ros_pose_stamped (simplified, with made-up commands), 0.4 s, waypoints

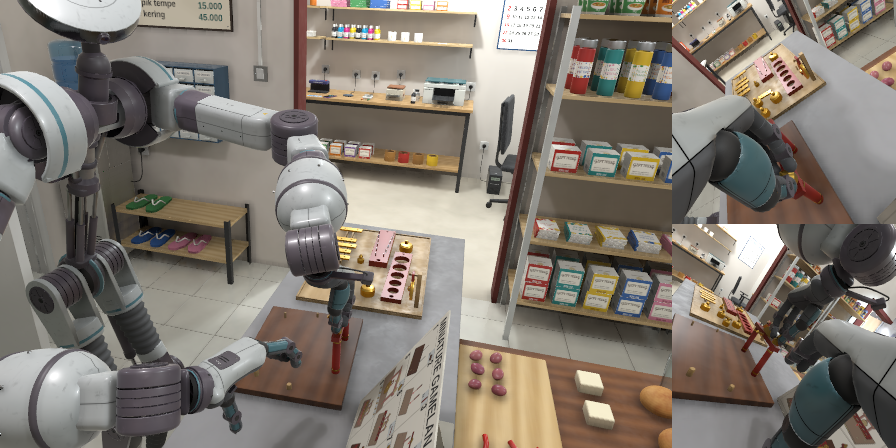R 620 -355 995, 22 43 -87, 37 79 49, 119, tips 21 -14 152, 30 130 154, 6 130 154. L 697 -144 1014, 0 0 -100, 2 -100 0, 4, tips 22 -46 153, 33 -70 153, 8 -73 155. Base. Camera 909 -969 1620, -24 88 -41, 96 28 4
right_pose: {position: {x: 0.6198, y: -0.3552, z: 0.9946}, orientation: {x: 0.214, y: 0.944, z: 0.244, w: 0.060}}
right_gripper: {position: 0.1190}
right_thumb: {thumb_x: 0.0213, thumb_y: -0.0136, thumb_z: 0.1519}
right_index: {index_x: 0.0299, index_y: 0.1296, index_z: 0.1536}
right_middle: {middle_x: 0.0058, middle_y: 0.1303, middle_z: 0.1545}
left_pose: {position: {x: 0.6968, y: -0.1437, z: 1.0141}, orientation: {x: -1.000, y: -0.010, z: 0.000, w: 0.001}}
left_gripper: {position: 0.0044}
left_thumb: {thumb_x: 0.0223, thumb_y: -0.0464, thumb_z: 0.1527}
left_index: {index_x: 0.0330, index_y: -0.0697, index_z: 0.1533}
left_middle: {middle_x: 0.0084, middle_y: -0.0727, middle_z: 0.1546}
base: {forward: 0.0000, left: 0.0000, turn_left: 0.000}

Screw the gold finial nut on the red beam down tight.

right_pose: {position: {x: 0.6200, y: -0.3547, z: 0.9939}, orientation: {x: 0.214, y: 0.944, z: 0.243, w: 0.060}}
right_thumb: {thumb_x: 0.0212, thumb_y: -0.0135, thumb_z: 0.1519}
right_index: {index_x: 0.0300, index_y: 0.1295, index_z: 0.1536}
right_middle: {middle_x: 0.0057, middle_y: 0.1302, middle_z: 0.1545}
left_pose: {position: {x: 0.6960, y: -0.1422, z: 1.0077}, orientation: {x: -0.937, y: 0.348, z: -0.001, w: -0.003}}
left_gripper: {position: 0.0000}
left_thumb: {thumb_x: 0.0218, thumb_y: -0.0579, thumb_z: 0.1487}
left_index: {index_x: 0.0326, index_y: -0.0668, index_z: 0.1525}
left_middle: {middle_x: 0.0087, middle_y: -0.0651, middle_z: 0.1515}
base: {forward: -0.0001, left: 0.0002, turn_left: 0.000}
